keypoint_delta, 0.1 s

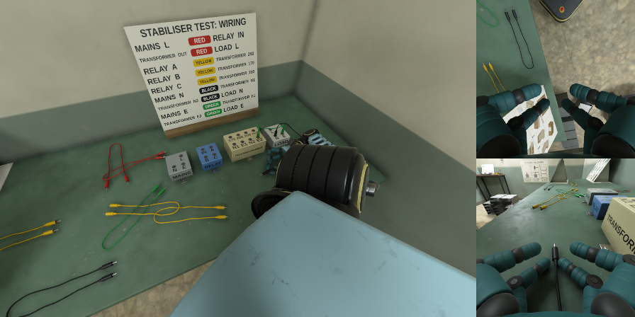R 129 590 438, -84 28 -47, -49 0 87, 33, tips 19 -24 109, 19 24 109, -19 11 129, -19 -16 129. L -522 286 -135, 0 100 0, 17 0 -99, 32, tips 19 24 109, 19 -24 109, -19 -17 131, -19 16 131. Base. Head -57 50. Camera 617, 0 77 64, 100 0 0

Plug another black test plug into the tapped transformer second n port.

R496498505505499496502499495i500500500m500504502r500501502 L500500500501500496499500504t500500500i500500500r500500500 B500500500
